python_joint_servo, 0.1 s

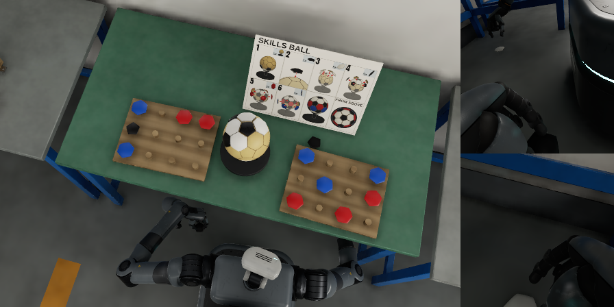R joints 12 42 -26 77 52 -34 29, 597 -335 83, 3 42 -91, 98 -20 -6, 24, tips 17 18 124, 26 74 125, 6 44 75, -13 40 67. L joints -18 63 -14 121 91 -66 -41, 299 263 152, -39 -10 -92, -41 91 7, 11, tips 16 -27 123, 25 -65 125, 6 -45 63, -14 -42 56. Torso joints 49. Base. Camera -59 66 2334, 32 5 -95, 14 -99 0
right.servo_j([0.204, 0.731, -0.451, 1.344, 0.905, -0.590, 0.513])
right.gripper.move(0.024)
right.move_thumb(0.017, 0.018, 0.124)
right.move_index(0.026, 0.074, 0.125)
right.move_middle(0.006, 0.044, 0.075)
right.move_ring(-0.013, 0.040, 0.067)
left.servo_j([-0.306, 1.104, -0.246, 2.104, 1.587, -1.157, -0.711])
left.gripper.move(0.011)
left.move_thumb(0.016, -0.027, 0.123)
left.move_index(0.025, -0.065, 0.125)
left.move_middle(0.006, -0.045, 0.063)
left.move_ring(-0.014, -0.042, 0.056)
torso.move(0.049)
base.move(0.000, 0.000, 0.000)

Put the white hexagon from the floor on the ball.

right.servo_j([0.285, 0.691, -0.473, 1.170, 0.971, -0.540, 0.434])
right.move_middle(0.006, 0.044, 0.076)
left.gripper.move(0.000)
left.move_thumb(0.017, -0.033, 0.122)
left.move_index(0.024, -0.059, 0.123)
left.move_middle(0.006, -0.045, 0.064)
left.move_ring(-0.013, -0.042, 0.057)
